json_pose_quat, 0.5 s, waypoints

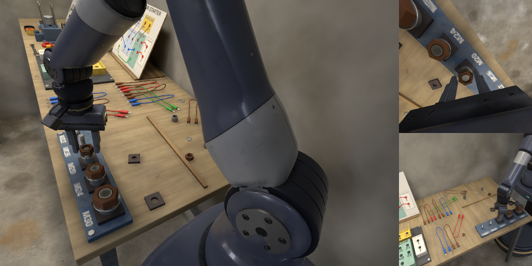R 498 123 73, 1 0 -100, 52 86 0, 40. Base. Camera 14 225 483, 55 -59 -59, -65 -75 15
{"arm": {"position": [0.498, 0.123, 0.073], "rotation": [0.002, 0.269, 0.963, 0.001], "gripper": 0.040}, "base": [0.000, 0.000, 0.000]}

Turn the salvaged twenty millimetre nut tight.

{"arm": {"position": [0.498, 0.122, 0.073], "rotation": [0.006, 0.217, 0.976, -0.001], "gripper": 0.000}}
